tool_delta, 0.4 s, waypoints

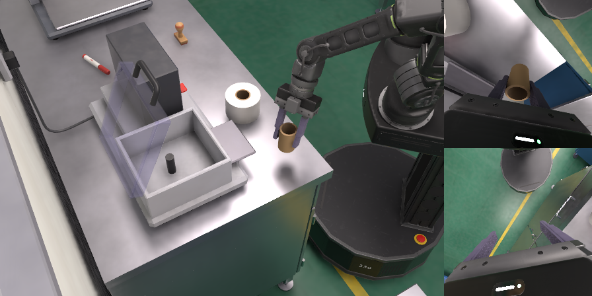R 256 915 1406, 0 100 0, -28 0 -96, 110. L 155 1032 843, -20 93 -31, 84 0 -55, 49. Camera 1133, -2 79 62, 100 2 0

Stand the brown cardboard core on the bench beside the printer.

R499500500500500500500 L526509545498501497490
